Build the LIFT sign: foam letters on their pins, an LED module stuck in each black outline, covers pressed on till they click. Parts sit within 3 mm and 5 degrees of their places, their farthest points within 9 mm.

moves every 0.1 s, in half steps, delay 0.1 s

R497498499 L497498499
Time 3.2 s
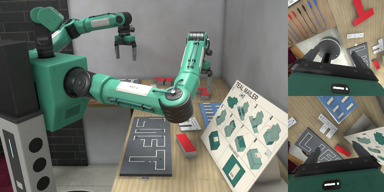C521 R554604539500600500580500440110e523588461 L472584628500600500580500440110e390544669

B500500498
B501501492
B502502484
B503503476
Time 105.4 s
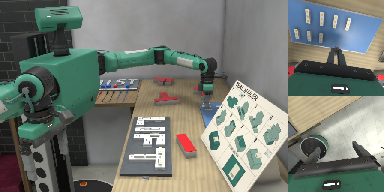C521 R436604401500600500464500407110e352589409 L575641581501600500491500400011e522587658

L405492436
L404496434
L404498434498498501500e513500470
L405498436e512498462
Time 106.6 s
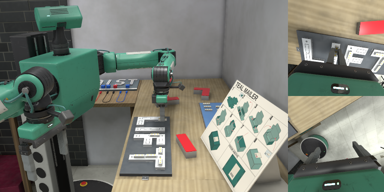C521 R436604401500600500464500407110e352588409 L514639539500600500492500400011e529586632

L413512442e504502416
L428518454
L447522466498500501500
L470522481
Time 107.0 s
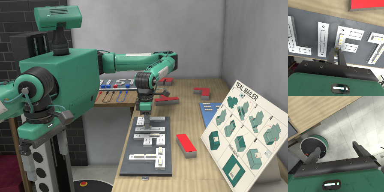C521 R436604401500600500464500407110e352588409 L498642527501600501493501400011e529587615

L487518494
L496512501
hold
hold
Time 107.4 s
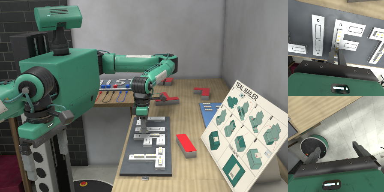C521 R436604401500600500464500407110e352588409 L495646525500600500493500400011e529590611

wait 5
L498506501
L496514499
L496518499
L496518501
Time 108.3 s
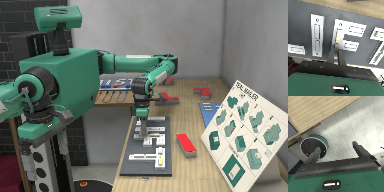C521 R436604401500600500464500407110e352588409 L495648525500600500493500400011e529591611

L499514503
L499510503
hold
hold
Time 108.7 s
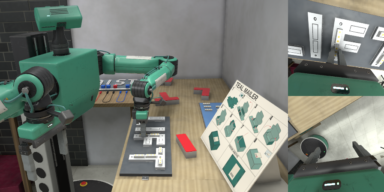C521 R436604401500600500464500407110e352588409 L494650524500600500493500400011e529592610

L501498504
L502494506
L502498506
L499506503
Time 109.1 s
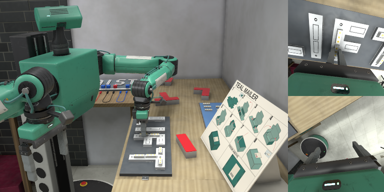C521 R436604401500600500464500407110e352588409 L495650525500600500493500400011e529592611

hold
hold
hold
L499502503500500500512
L499500503
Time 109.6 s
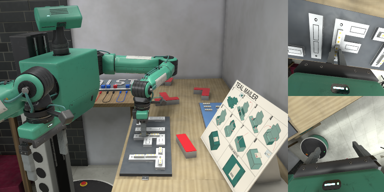C521 R436604401500600500464500407110e352588409 L495650525500600500493500400011e529592611

hold
hold
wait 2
L499482503
L501466504
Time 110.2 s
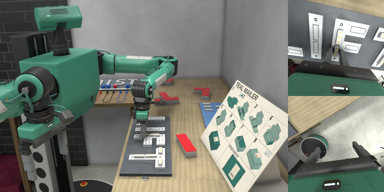C521 R436604401500600500464500407110e352588409 L495651525500600500493500400023e529592611

L519454512
L542454523500500500505
L570464536e504476554
L588476545e501484568
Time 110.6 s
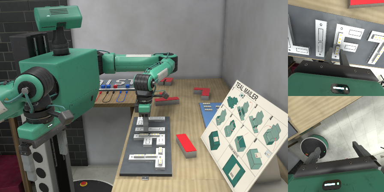C521 R436604401500600501464501407110e352588409 L499642527500600500493500400026e529588615

L596486548e499492568
L598494548e497500563
L598498548e495498557
L596500548500502500500
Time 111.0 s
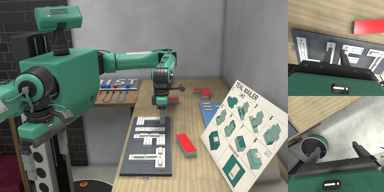C521 R436604401500600500464500407110e352588409 L519639536500600500493500400028e529586629

L596498548
L599498550
L599500550
L596500548
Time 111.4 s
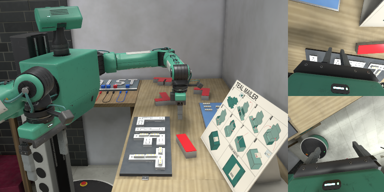C521 R436604401500600500464500407110e352589409 L540639546500600500492500400028e528586639

L596500548e497498516
L598500548e497496510
L596498548e499494503
L596500548499502498500
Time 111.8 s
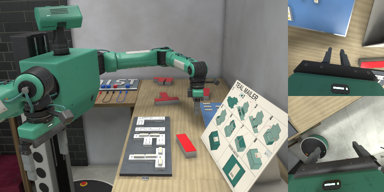C521 R436604401500600500464500407110e352588409 L562639557500600500492500400028e527586643

L598500548
L596504548
L591510546
L583518541
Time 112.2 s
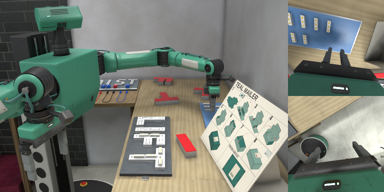C521 R436604401500600500464500407110e352589409 L583640567500600499491499400028e527586642

L565526532
L544530522
L521528512
L504522505
